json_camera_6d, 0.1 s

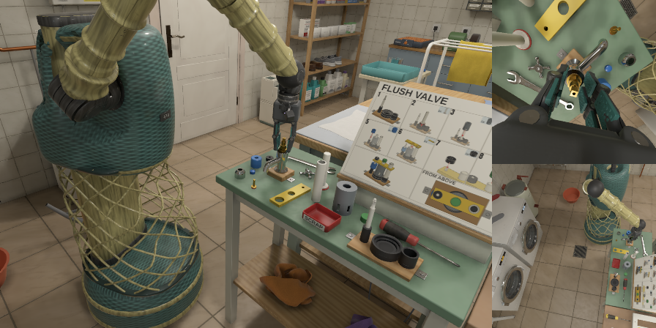R 125 -68 1093, -3 87 48, -96 -17 24, 30. Camera 587, 3 -87 -48
{"arm": {"position": [0.125, -0.068, 1.093], "rotation": [-0.295, 0.455, -0.841, -0.955, -0.171, 0.242], "gripper": 0.030}}

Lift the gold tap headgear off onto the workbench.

{"arm": {"position": [0.125, -0.069, 1.093], "rotation": [-0.664, 0.344, -0.664, -0.747, -0.344, 0.569], "gripper": 0.030}}
